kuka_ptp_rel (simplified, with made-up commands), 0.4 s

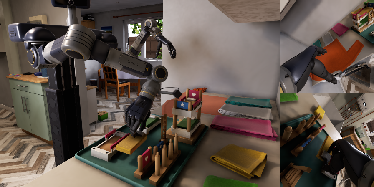R joints 5 98 -122 57 94 -101 127, 542 -158 62, -21 -2 -98, 10 -99 0, 11, tips 18 28 107, 17 64 108, 6 44 65, -9 41 57, -21 41 52. L joints 96 85 -41 101 92 -102 3, 350 454 311, 0 0 -100, -100 0 0, 96, tips 15 12 123, 21 -106 124, 4 -106 125, -13 -107 122, -28 -104 102. Torso joints 616. Base. Camera 888 -669 374, -53 81 -25, 84 54 -1

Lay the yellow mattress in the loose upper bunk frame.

R: PTP_REL {A1 5.87, A2 6.26, A3 3.67, A4 17.38, A5 4.32, A6 -2.67, A7 11.68}
R: GRIP(0.0)
R: SET_thumb({thumb_x -1.0, thumb_y 0.0, thumb_z 0.2})
R: SET_middle({middle_x 0.0, middle_y 1.0, middle_z -1.5})
R: SET_ring({ring_x -0.1, ring_y 1.1, ring_z -0.9})
L: PTP_REL {A1 -0.09, A2 0.07, A3 -0.04, A4 -0.11, A5 -0.03, A6 0.02, A7 0.01}
